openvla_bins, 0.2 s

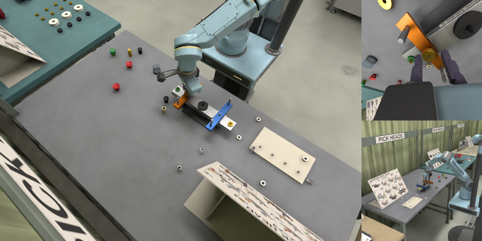R 20 -124 860, -1 50 87, 44 78 -44, 36. Base. Camera 775, 1 -50 -86

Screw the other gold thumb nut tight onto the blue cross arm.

134 109 117 128 125 122 129 128 128 128
